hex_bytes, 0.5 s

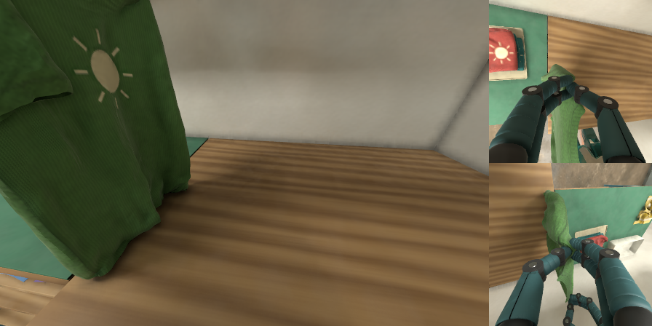R -208 -127 170, -26 93 26, -95 -30 10, 0, tips 0 -6 146, 12 6 147, -12 7 148. L -181 -128 373, 27 90 33, 96 -22 -17, 0, tips 0 3 144, 12 -5 146, -12 -3 146. Base. Head 9 29. Camera 269, 0 48 88, 100 0 0

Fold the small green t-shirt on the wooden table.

8545B38DB8BE8507E9FFF80080080080080080080080080075D9849DC7FF79F7F8FFF800800800800800800800800800800800800800800
